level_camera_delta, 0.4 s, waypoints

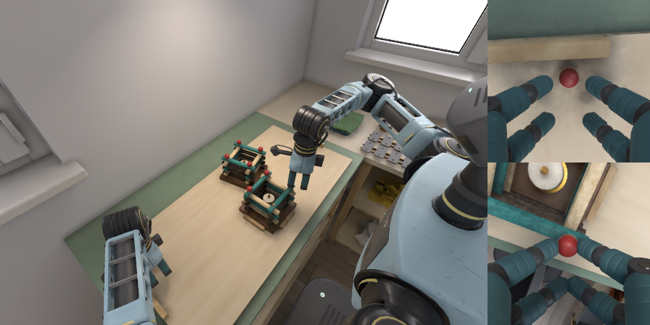R 160 540 478, 0 100 0, 29 0 96, 12, tips 19 -15 130, 19 13 131, -19 5 128, -19 -7 128. L -241 639 260, 0 100 0, -73 0 69, 26, tips 18 21 132, 19 -21 131, -19 -20 131, -19 21 131. Base. Camera 681, 0 69 73, 100 1 0

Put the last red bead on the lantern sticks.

R500507500500500500488t500509497i500486494m500494497r500506497 L500511500500500501500t500500500i500499500m500501500r500500500 B500500500
